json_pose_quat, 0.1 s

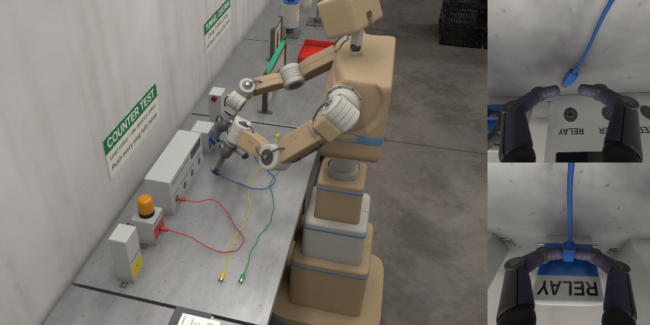R 567 -87 43, 43 0 -90, 0 100 0, 11, tips 0 -13 129, 0 14 129. L 501 80 33, 42 0 -91, 1 100 0, 25, tips 0 21 130, 0 -20 130. Base. Camera -59 1674 1289, 22 -78 -59, -96 -26 -1
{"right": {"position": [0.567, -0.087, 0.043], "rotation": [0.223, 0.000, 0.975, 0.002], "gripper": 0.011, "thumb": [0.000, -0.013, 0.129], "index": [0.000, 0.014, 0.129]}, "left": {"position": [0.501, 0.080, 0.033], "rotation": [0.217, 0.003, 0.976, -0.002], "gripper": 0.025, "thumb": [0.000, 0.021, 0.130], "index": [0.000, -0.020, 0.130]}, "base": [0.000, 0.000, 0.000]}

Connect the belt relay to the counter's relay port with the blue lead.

{"right": {"position": [0.577, -0.088, 0.045], "rotation": [0.225, 0.003, 0.974, 0.004], "gripper": 0.000, "thumb": [0.000, 0.007, 0.114], "index": [0.000, -0.017, 0.105]}, "left": {"rotation": [0.217, 0.003, 0.976, -0.001]}}
